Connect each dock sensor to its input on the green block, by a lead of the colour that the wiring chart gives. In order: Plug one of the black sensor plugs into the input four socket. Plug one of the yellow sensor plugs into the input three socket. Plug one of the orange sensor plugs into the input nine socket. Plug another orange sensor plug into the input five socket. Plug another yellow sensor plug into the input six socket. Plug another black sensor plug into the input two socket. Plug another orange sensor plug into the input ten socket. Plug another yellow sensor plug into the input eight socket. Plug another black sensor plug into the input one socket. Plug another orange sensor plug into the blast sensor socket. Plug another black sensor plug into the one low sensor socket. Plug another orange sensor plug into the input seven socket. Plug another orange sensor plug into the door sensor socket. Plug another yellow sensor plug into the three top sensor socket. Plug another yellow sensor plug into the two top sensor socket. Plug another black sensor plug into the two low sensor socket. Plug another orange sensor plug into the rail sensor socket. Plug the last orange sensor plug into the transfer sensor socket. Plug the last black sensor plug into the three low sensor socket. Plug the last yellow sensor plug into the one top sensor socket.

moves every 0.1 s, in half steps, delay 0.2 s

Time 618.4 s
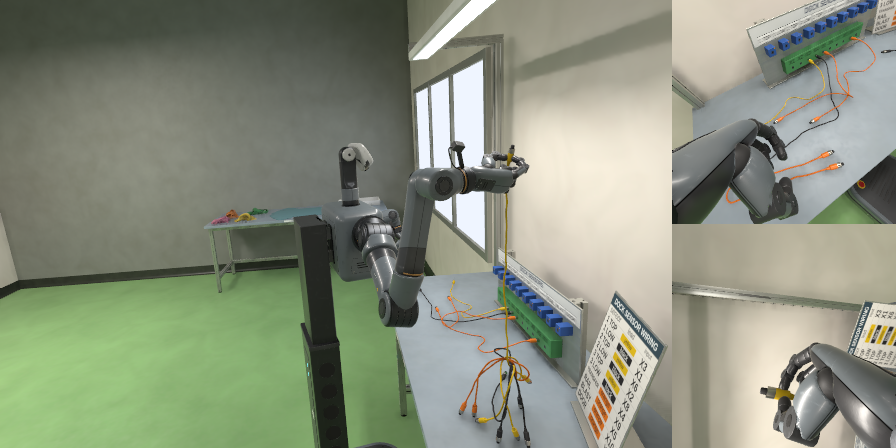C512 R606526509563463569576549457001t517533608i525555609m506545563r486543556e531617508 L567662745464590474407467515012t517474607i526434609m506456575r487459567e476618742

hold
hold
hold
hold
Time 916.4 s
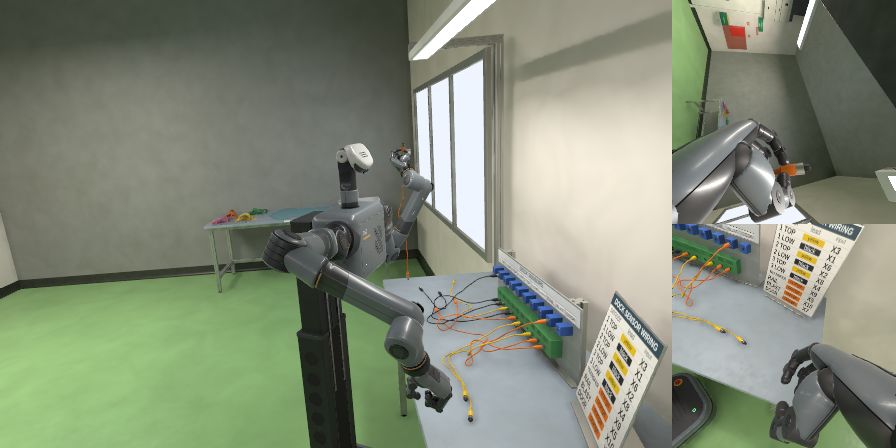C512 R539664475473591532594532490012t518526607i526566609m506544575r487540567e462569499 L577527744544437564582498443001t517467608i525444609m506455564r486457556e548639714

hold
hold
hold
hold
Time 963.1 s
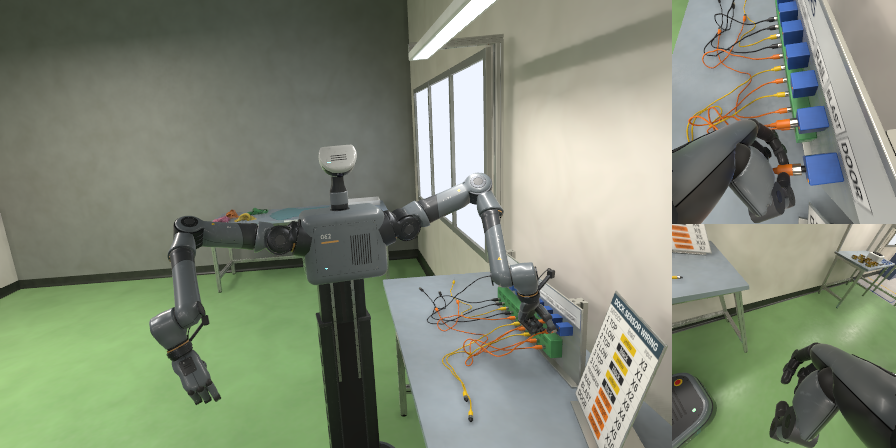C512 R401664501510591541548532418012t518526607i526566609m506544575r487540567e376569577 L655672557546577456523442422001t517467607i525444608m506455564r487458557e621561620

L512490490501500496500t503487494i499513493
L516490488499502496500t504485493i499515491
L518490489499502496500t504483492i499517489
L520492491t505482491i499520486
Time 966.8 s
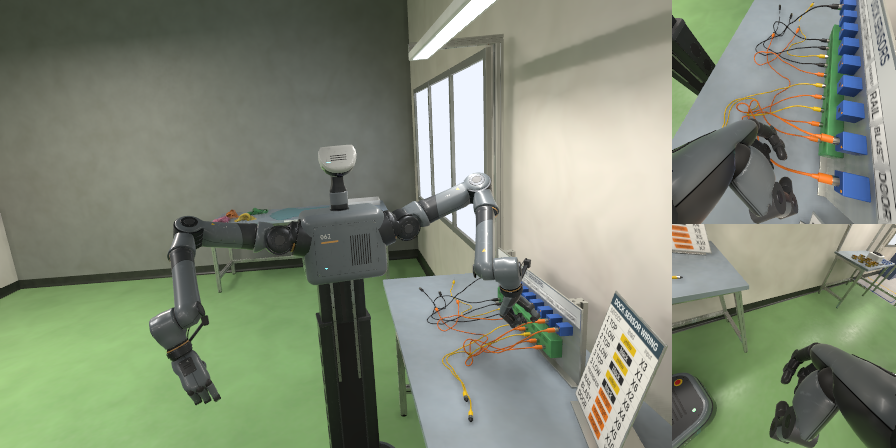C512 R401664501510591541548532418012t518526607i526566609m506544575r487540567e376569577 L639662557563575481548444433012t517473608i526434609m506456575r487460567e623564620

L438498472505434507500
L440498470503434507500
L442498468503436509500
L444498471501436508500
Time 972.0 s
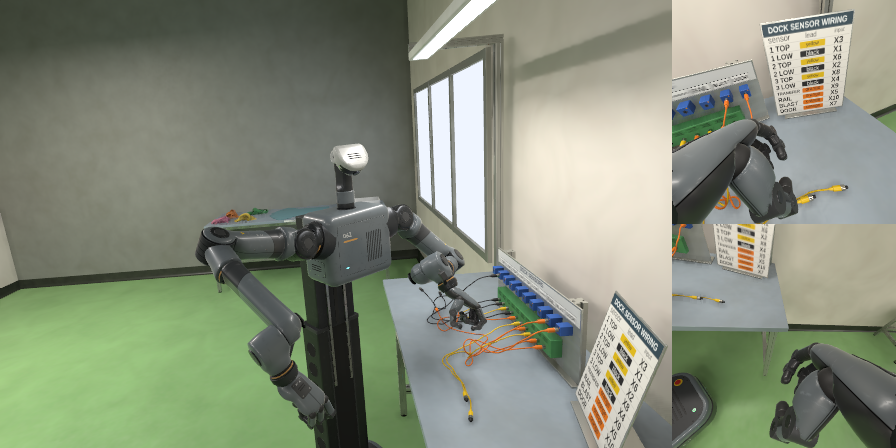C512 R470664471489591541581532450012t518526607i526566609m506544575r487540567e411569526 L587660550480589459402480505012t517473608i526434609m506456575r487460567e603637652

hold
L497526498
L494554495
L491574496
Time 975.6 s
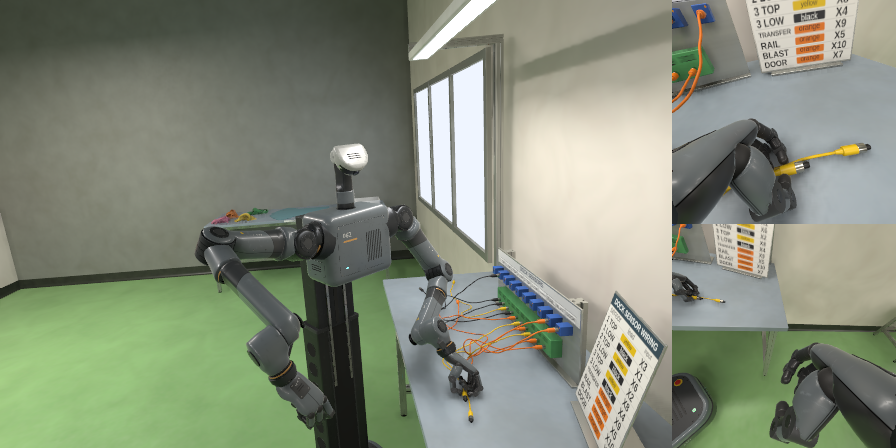C512 R469664471490591541581532450012t518526607i526566609m506544575r487540567e411569526 L583713544481589459402481503004t517469608i525441609m506456575r487460567e591647650

Li499506499
L500496500i499506499
L497476500t500498499i500502498
L493450502500496503500t501492498i500506496m500500498r500500498
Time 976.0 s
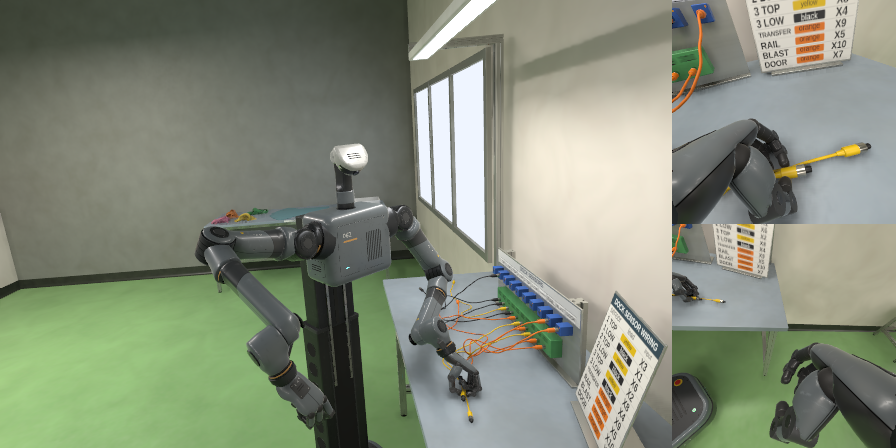C512 R469664471490591541581532450012t518526607i526566609m506544575r487540567e411569526 L583713545481589459402481503005t517473608i525446610m506456575r487460567e591647650

L479434514502484507500t501489496i499509493m500500497r500500497e498500506
L467432530504472511500t501492497i499509494m500500497r500500497e485510506
L463450555506466512500t501491497m500500497r500500497e472514527
L468472579505464514500t502490496i499509494m500500497r500500497e466510547
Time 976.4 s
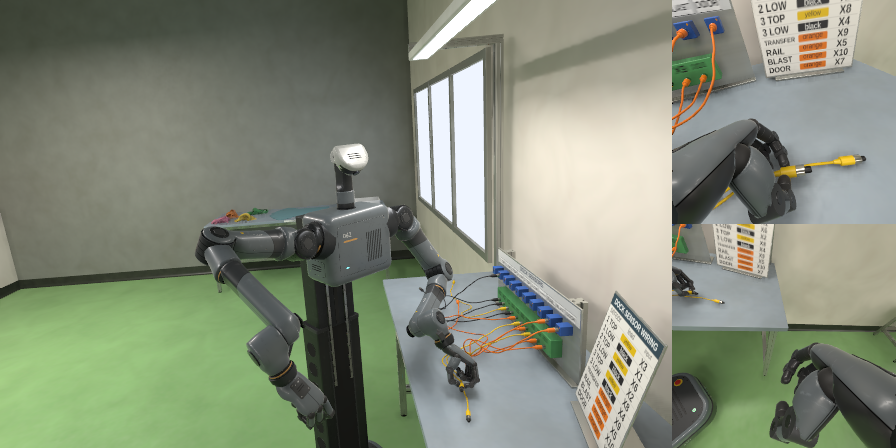C512 R470664471489591541581532450012t518526607i526566609m506544575r487540567e411569526 L581704546481589458402478498002t517470607i524447609m506456573r487460565e591646651

L481484591503464512500i499511494m500500497r500500497e468502566
L493488595503464512500t503488495i499512493m500500497r500500497e470496573
L503490592502464514500m500500497r500500497e462492577
L511494584502462514500m500500497e441494578
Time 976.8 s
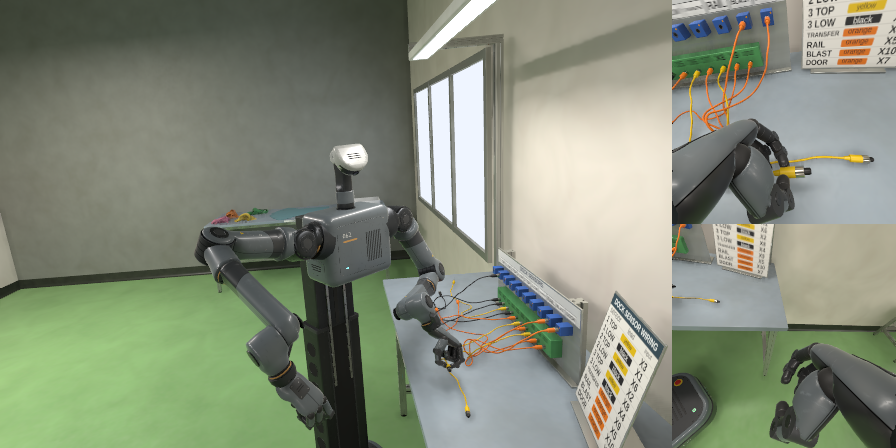C512 R469664471490591541581532450012t518526607i526566609m506544575r487540567e411569526 L575696561484588456409469473002t516469607i524447609m506456569r487459561e585648660

L524496574500462513500i499511492m500500497r500499498e423498572
L534496564498464513500e415498559
L550498553498464513500e426498541
L567496544498464513500m500499499r500499499e434502520
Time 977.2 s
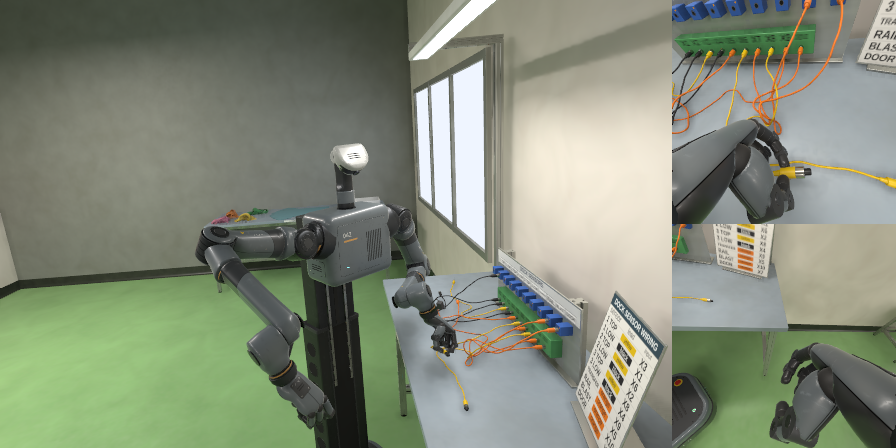C512 R470664471490591541581532450012t518526607i526566609m506544575r487540567e411569526 L578694579487587452423461449001t515469607i524447609m506456565r487459558e573647677

L583490540496464512500e446508504
L591482542496464512500e468506499
L598470549494464511500t504486495i499513492e487502500
L602462560493464510500e496498502
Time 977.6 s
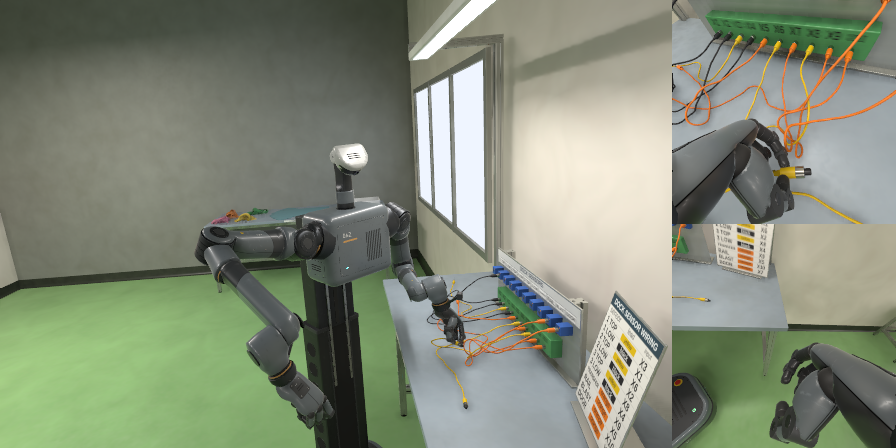C512 R469664471490591541581532450012t518526607i526566609m506544575r487540567e411569526 L592692589492584447444452432002t515469607i524447609m506455564r487458557e558647683

L599456578493464510500e494496508
L591450589493464510500e491496508
L576448595491464508500e486496509
L562450597491464508500e487490518
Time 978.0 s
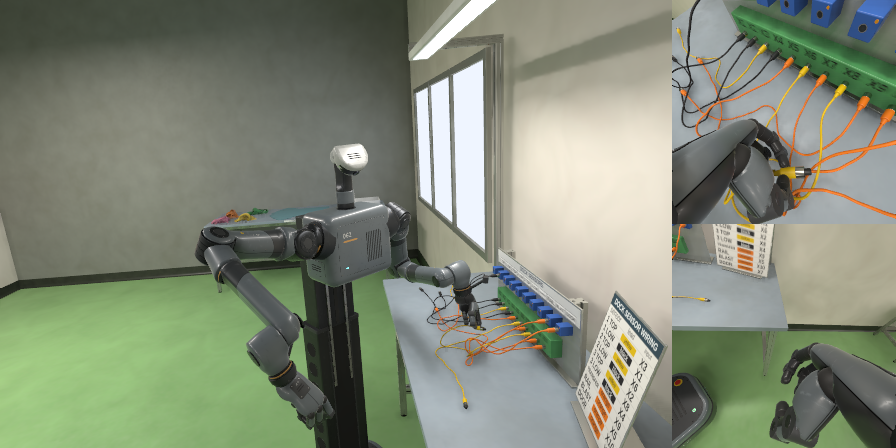C512 R470664471490591541581532450012t518526607i526566609m506544575r487540567e411569526 L614685602500581441469444423002t515469608i524447610m506455564r486458557e556647684

L545456592490464507500e483490515
L531460584491464506500
L528468572489464504500
L530478556488464506500
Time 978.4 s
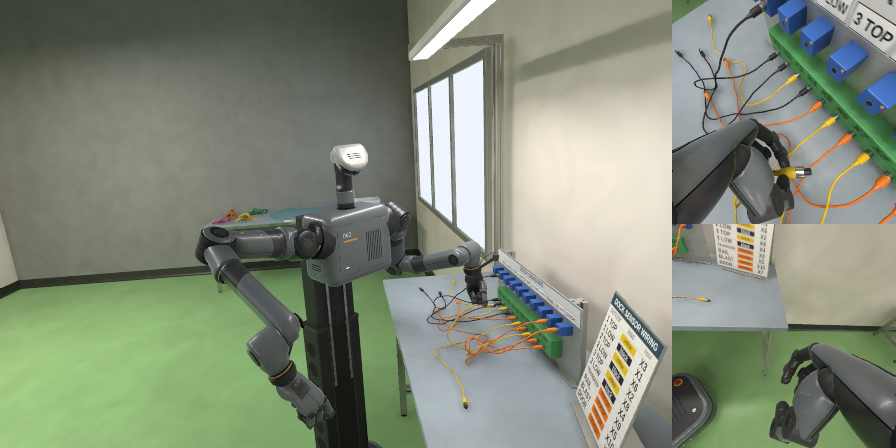C512 R470664471490591541581532450012t518526607i526566609m506544575r487540567e411569526 L628674623511576437494437423002t515469608i524447610m506455564r486458557e553645686

L539490537488466506500
L549498522488466503500
L557508508490470503500e531512476
L560512500492476501500e540508480
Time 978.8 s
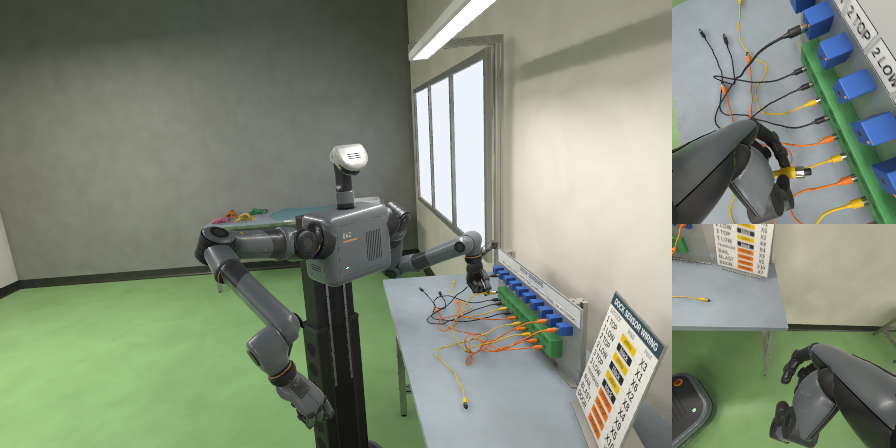C512 R469664471490591541581532450012t518526607i526566609m506544575r487540567e411569526 L635668635526571435517430430002t515469608i524447610m506455564r486458557e550648683

L553510500496486499500
L540504500
L522500501
L506498499
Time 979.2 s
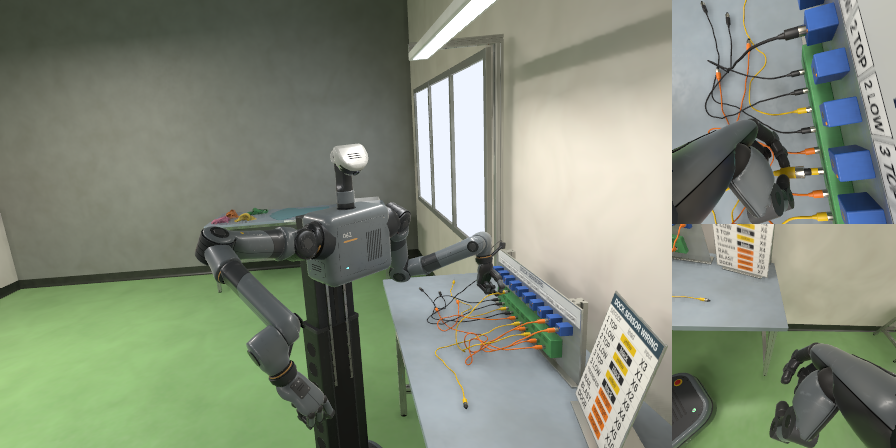C512 R470664471490591541581532450012t518526607i526566609m506544575r487540567e411569526 L648670636536568436529426439002t515469608i524447610m506455564r486458557e558650678

hold
hold
hold
hold
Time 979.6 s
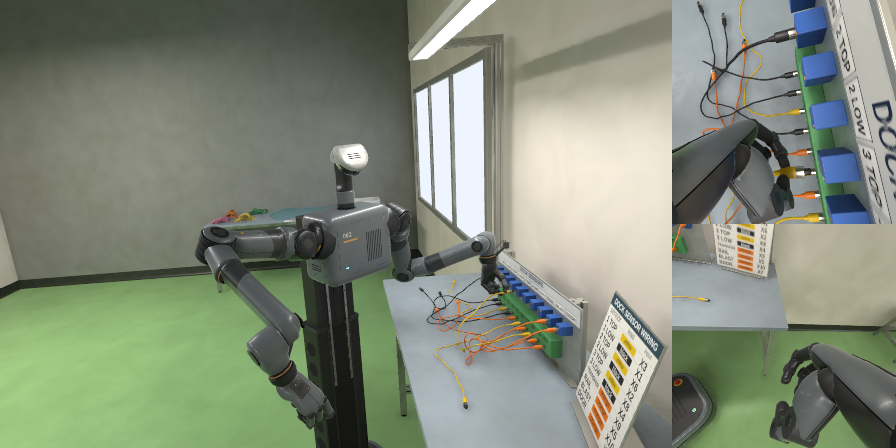C512 R469664471490591541581532450012t518526607i526566609m506544575r487540567e411569526 L650670636537568436529426439002t515469608i524447610m506455564r486458557e560650678

hold
hold
L500502503
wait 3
L505504504501498506500
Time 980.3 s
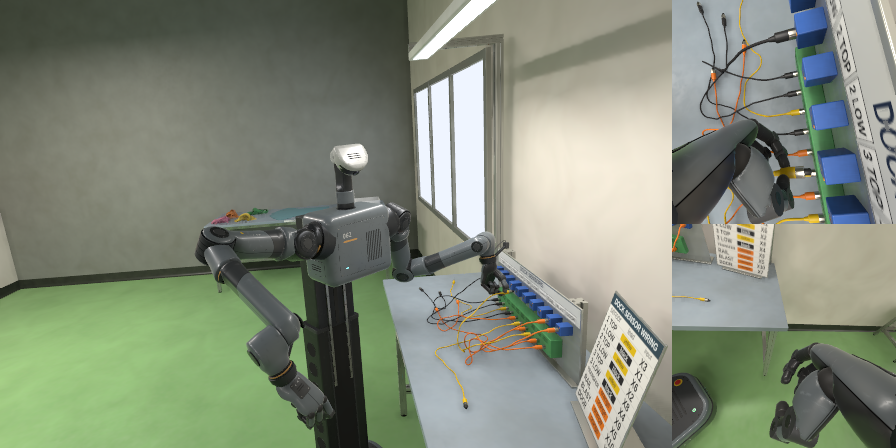C512 R469664471490591541581532450012t518526607i526566609m506544575r487540567e411569526 L651671636537568436529426439002t515469608i524447610m506455564r486458557e560650678

L512506507502496511500
L516504505500498510500
L514502501
L514500498500500500500
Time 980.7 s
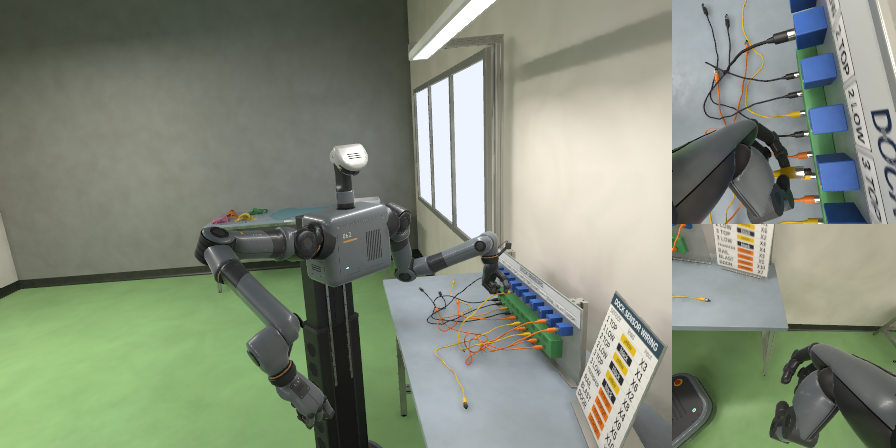C512 R469664471490591541581532450012t518526607i526566609m506544575r487540567e411569526 L652671637534570437534428439002t515469608i524447610m506455564r486458557e563650677

L513498500
L509498502
hold
hold
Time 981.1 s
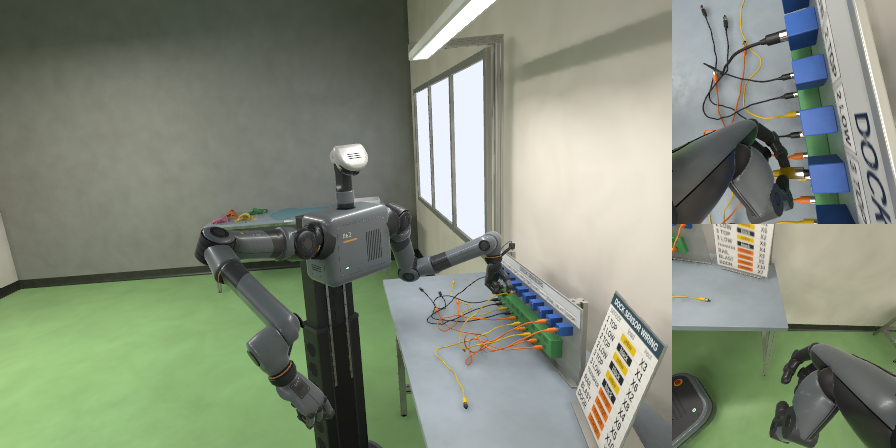C512 R469664471490591541581532450012t518526607i526566609m506544575r487540567e411569526 L654672637534570437534429439001t515469608i524447610m506455564r486458557e566649676

L505496496499500494500t505485492i499516489
L505490494500500487500t506478488i498521483
L508486493499500484500
L510486493499500484500i498522482
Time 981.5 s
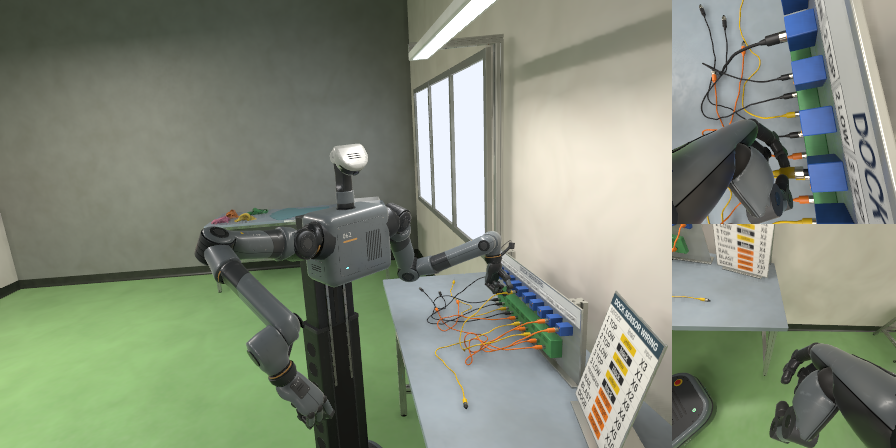C512 R469664471490591541581532450012t518526607i526566609m506544575r487540567e411569526 L655671637535569437533428439001t514468608i524447610m506455564r486458557e566650676

L516486492501500483500
L520488490499500482500
L520490490498500486500
L520490490t507478488i498526479r500499500
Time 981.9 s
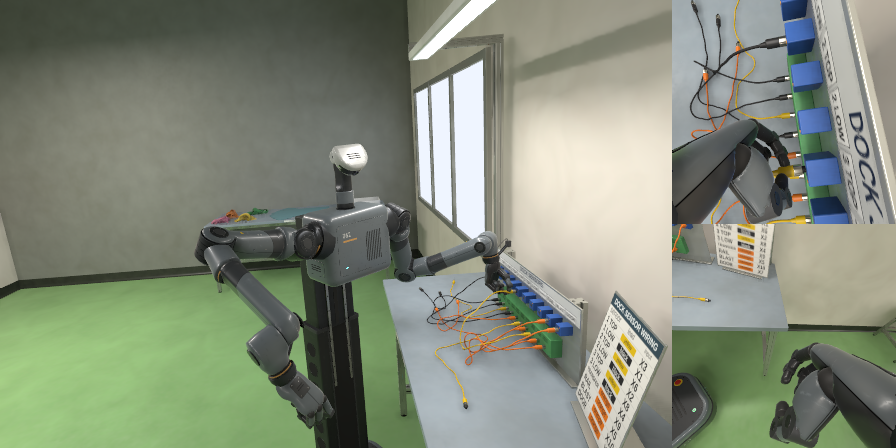C512 R469664472490591541581532450012t518526607i526566609m506544575r487540567e411569526 L656670637542565437526425439000t514467607i525445611m506455564r486458557e563650677

R501502498 L518490489
hold
hold
hold
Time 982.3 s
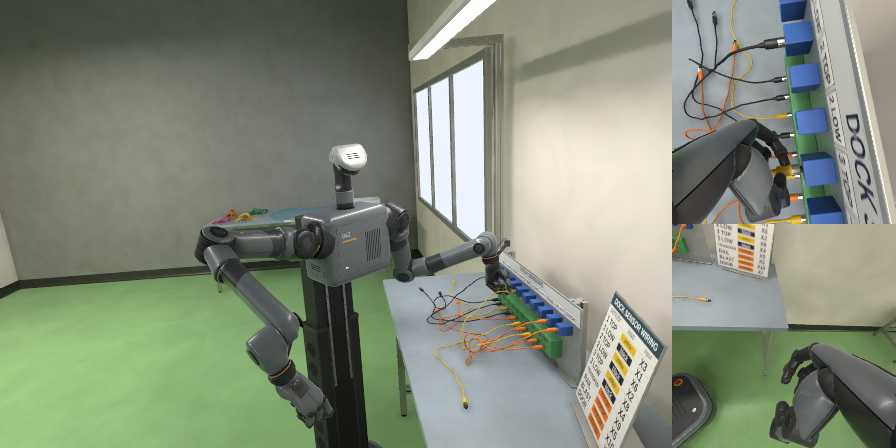C512 R469664472490591541581532450012t518526607i526566609m506544575r487540567e411569526 L657669637545564437524424440000t512465607i525444612m506455564r486457557e562650677

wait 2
L506496495t508481490i498524481m500501501r500501500
R505502496 L500498500t506490495i499513489m500501505r500502504
L500498500t505501500i501498496m500499507r500500506
L500496500t504505501i501493497m500500509r500502508
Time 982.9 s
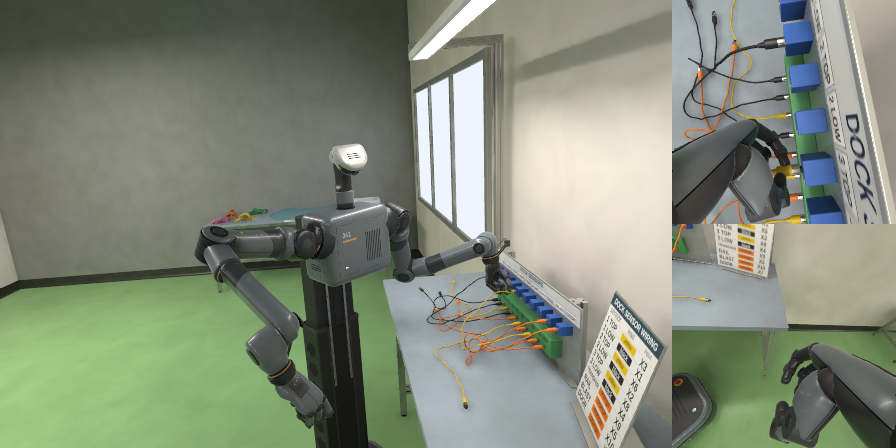C512 R469664472490591541581532450012t518526607i526566609m506544575r487540567e411569527 L657670637545563437524424440000t512465607i525444612m506455564r486457557e561650677

L492492504501502498500t504506501i501493498m500501507r500502507
R502498501 L484486511i501494500
R503498500 L482484514500502500500t500502500i500498500
L482486511500504503500e492494514
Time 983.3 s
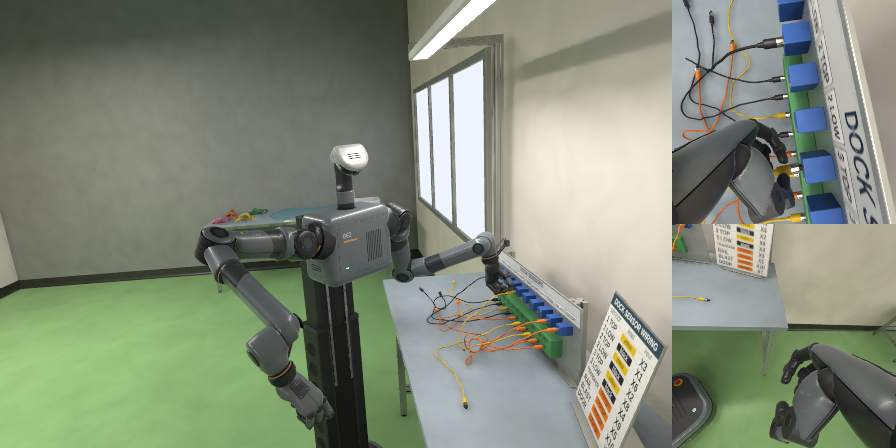C512 R469665471490591541580532450012t518526607i526566609m506544575r487540567e411569527 L656669637545563437522423439006t517469608i525438608m506456574r487460565e560650677

R500500500 L489490504i500501500
hold
Lt500499500
hold
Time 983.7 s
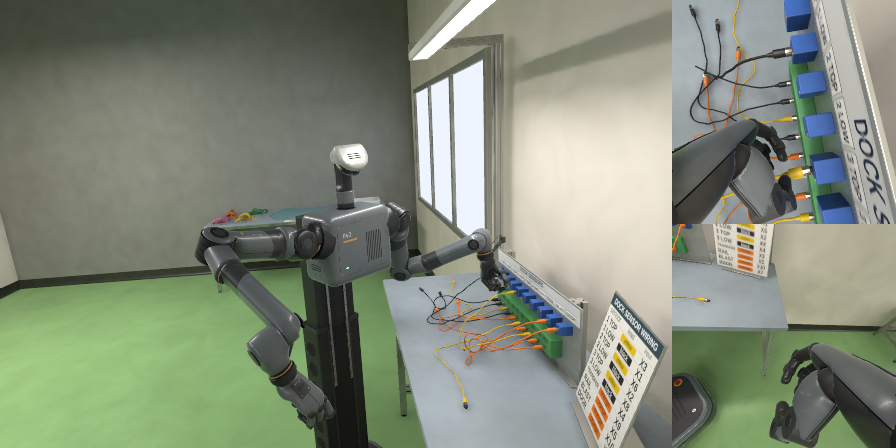C512 R470664471490591541581532450012t518526607i526566609m506544575r487540567e411570526 L653666639543564436522424439008t517471608i525436609m506456575r487460567e558649680

R497500500 L501502498
L505506494
L508512489
L510516487
L510518487
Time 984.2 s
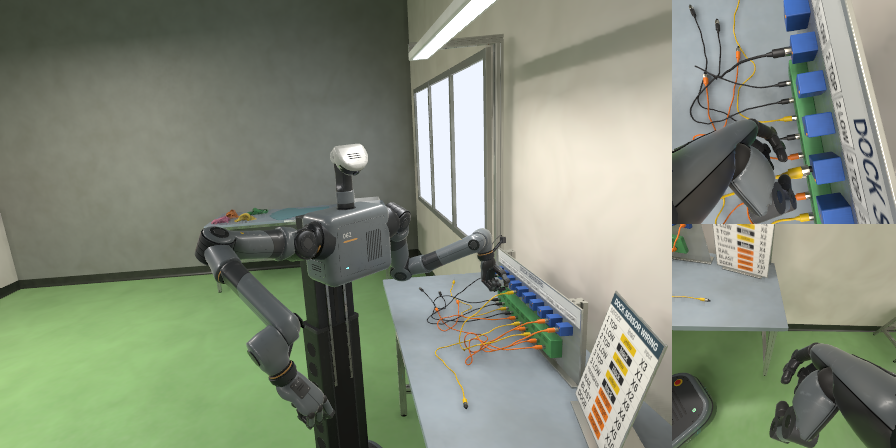C512 R469664471490591541581532450012t518526607i526566609m506544575r487540567e411569526 L653666639543564436522424439007t517470608i525437609m506456575r487460567e558649679

L510516487
L508514489
L505508494
L501504498
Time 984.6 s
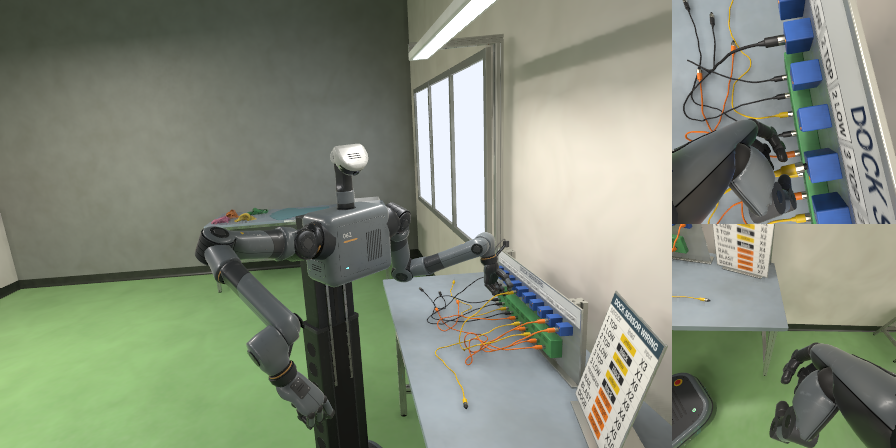C512 R470664471490591541581532450012t518526607i526566609m506544575r487540567e411569526 L655670636543564436522424439007t517470608i525437609m506456575r487460567e560650678

hold
hold
hold
Lt500499500i500502500
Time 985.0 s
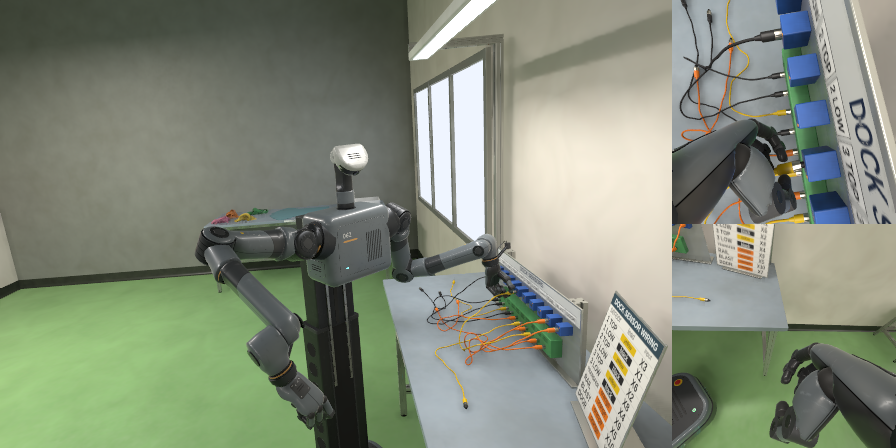C512 R469664471490591541581532450012t518526607i526566609m506544575r487540567e411569526 L656671635543564436522424439007t517470608i525437609m506456575r487460567e560650677

Lt500496500i500505500
hold
Lt500497500i500505500
Lt500502500i500501500
Lt501497498i500504498m500500498r500499498
Lt501492495i499508495m500500497r500500497
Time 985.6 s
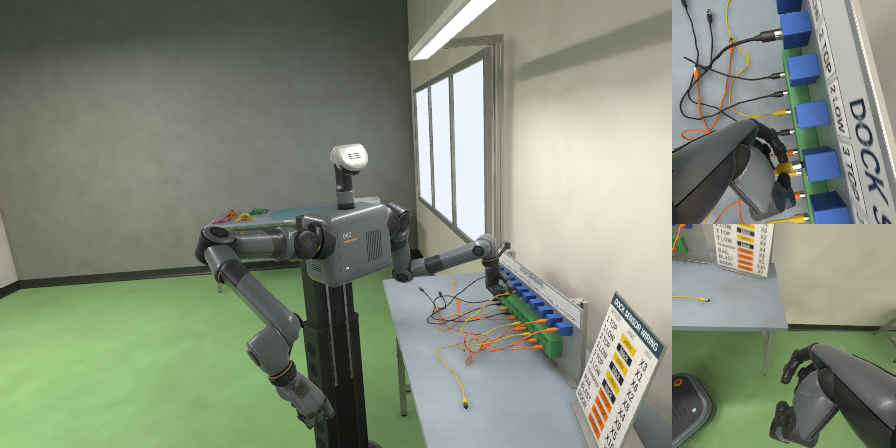C512 R469664471490591541581532450012t518526607i526566609m506544575r487540567e411569526 L656671635543564436522424439002t517467608i525441609m506456575r487460567e560650677

Lt501489495i499510494m500500497r500500497
Lt502488495i499511494m500500497r500500497
Lm500500497r500500497
Lm500500497r500500497
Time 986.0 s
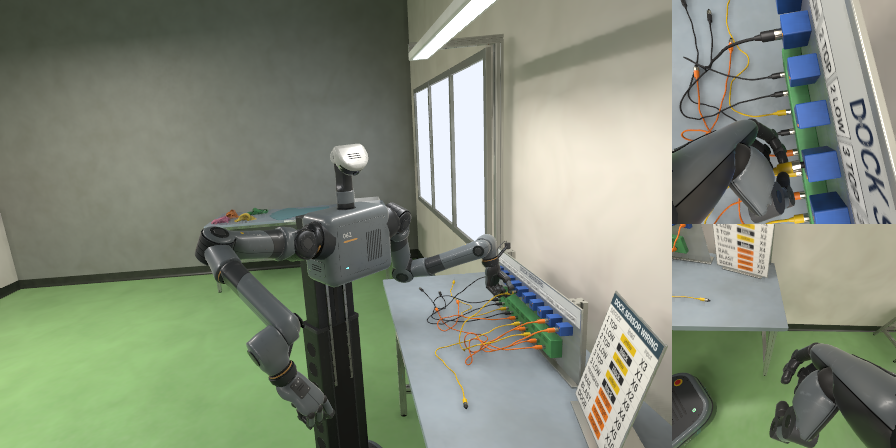C512 R470664471490591541581532450012t518526607i526566609m506544575r487540567e411569526 L656671635543564436522424439001t517467606i525443608m506456572r487460564e560650677

Lm500500497r500500497
Lm500500497r500500497
hold
Lm500500497r500499498
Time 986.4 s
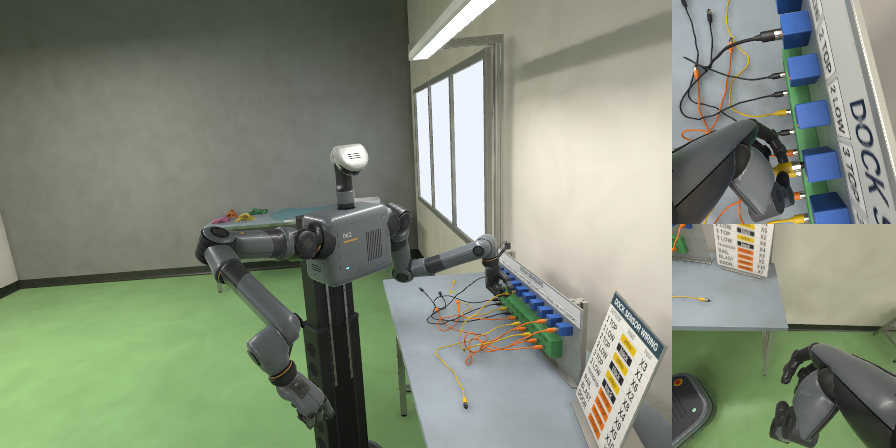C512 R470664471490591541581532450012t518526607i526566609m506544575r487540567e411569526 L656671635543564436522424439000t517466607i525443608m506456568r487460561e560650677

hold
hold
Lm500499498r500499499
hold
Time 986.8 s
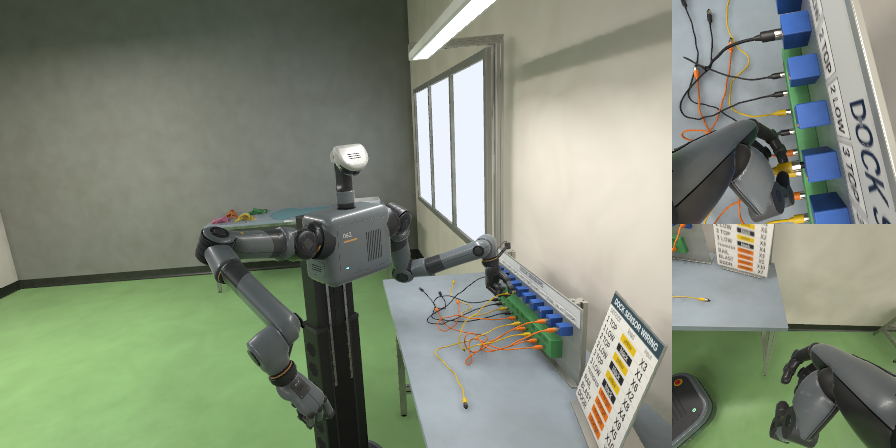C512 R470664471489591541581532450012t518526607i526566609m506544575r487540567e411569526 L656671635543564436522424439000t517466607i525443608m506456565r487459558e560650677

L498498499
hold
L500498500
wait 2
L504496498500500497500t503483491i499516490m500500501r500499500
L508492499t504480489i499519487
